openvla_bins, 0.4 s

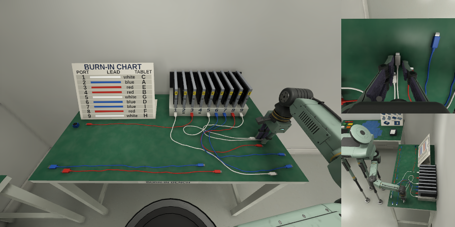R 445 121 650, 1 72 69, -1 69 -72, 19. Base. Head 0 43. Camera 1353, 0 -73 -69

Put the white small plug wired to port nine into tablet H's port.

128 128 128 126 128 128 0 128 128 128 128 128
